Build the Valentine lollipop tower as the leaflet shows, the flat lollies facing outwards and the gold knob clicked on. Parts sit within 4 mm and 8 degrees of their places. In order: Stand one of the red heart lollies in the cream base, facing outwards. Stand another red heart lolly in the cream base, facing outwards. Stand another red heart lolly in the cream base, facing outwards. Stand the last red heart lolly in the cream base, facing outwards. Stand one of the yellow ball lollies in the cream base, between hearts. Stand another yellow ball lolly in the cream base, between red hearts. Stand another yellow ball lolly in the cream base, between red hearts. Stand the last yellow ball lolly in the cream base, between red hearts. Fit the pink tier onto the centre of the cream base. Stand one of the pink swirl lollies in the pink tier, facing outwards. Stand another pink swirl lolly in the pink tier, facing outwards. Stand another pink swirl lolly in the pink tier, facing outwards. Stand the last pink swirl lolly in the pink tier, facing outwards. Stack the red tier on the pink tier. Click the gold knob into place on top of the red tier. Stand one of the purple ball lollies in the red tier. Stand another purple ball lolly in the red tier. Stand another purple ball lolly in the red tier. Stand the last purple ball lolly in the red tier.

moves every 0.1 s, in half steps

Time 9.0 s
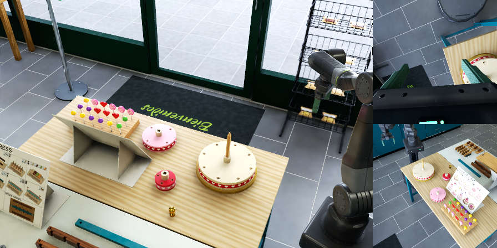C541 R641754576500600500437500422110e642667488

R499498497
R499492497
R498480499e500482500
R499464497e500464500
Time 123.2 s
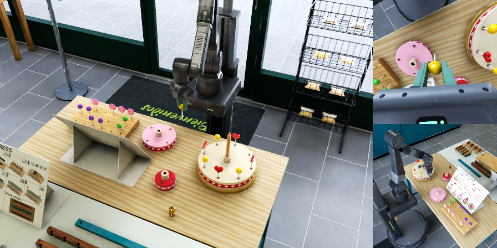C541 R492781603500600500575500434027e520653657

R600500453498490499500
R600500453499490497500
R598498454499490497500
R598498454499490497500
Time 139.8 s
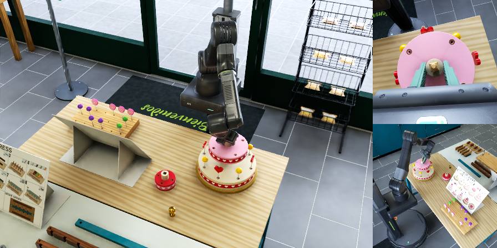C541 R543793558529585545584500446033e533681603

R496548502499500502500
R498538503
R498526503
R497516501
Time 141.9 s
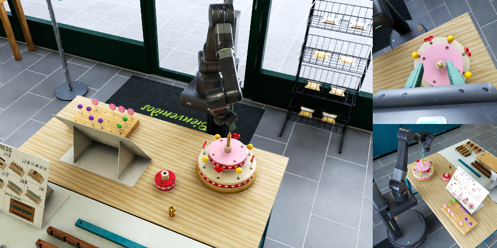C541 R540768559528589536572505431047e530668620

R424468553498522508500
R417498557499524509500
R413518560498522511500
R415526561496522511497
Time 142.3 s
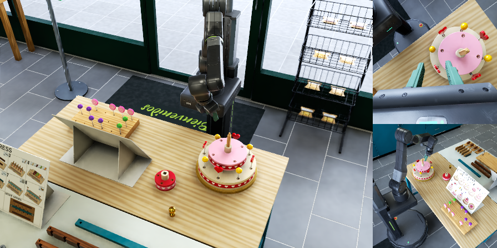C541 R524764570528591529558508419043e523661631

R416530559496522511500
R416530559498522511500
R416530559498522511500
R414528558496524511497
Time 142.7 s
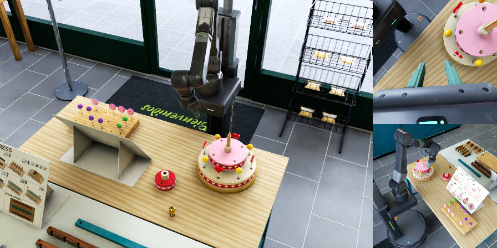C541 R503771584525594522541510409040e517659638

R414528558496524511500
R416530559498522511500
R416530559498522511500
R414530558497522512497
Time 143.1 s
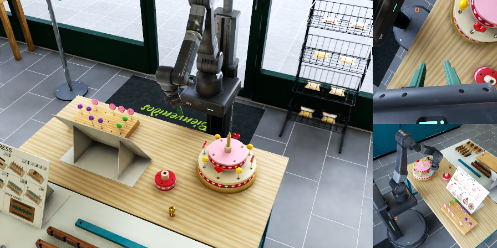C541 R484778596522596516523510403037e511658643

R414530558496522511500
R414530558497522512500
R414528558497522512500
R414528558497522512497
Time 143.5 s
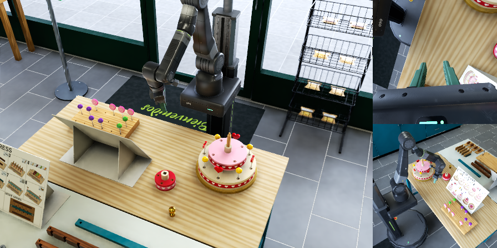C541 R466784609516598510506509401034e503658645

R414530558498524511500
R414530558498524511500
R414530558496522511500
R414530558496522511497
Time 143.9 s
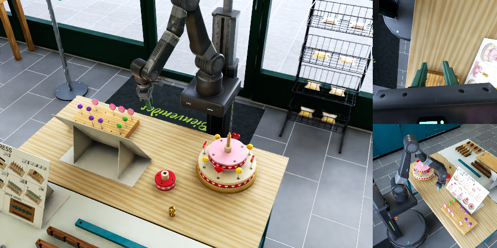C541 R447791622511599505487506401031e493661646

R414530558497522512500
R414530558497522512500
R416530555498522511500
R421532550498522511500
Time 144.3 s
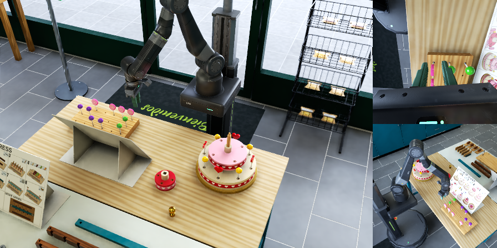C541 R429798634504600501471502404028e480665649

R441532539499516509500
R467532524499510506497
R486522508500504504497
R497508501501500503497
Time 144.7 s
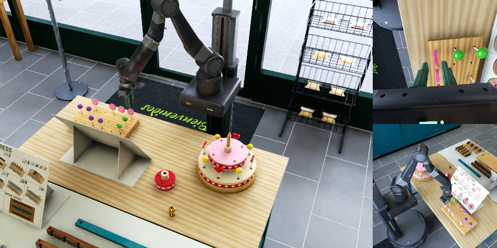C541 R420804640500600500462500407025e472669649

hold
R502498501500500500500
hold
hold
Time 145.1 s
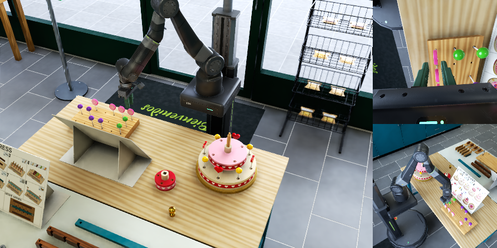C541 R420804640499600501462500407025e472669649

hold
hold
R503498499
R504498498
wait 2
R504502500
